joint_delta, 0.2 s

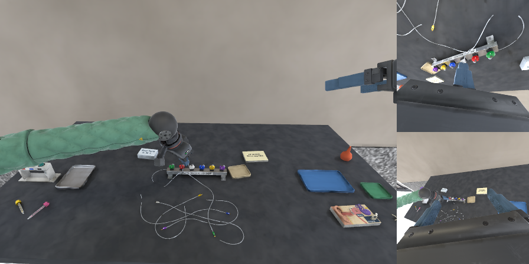R joints 67 66 -35 137 76 -64 -137, 631 -222 446, 71 55 -45, 53 -83 -18, 110. L joints 75 53 -80 118 -113 72 35, 746 177 95, 36 -21 -91, 52 85 0, 0. Torso joints 656. Camera 151 15 589, 85 16 -51, 18 -98 0

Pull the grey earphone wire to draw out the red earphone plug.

L519501516503527522495501
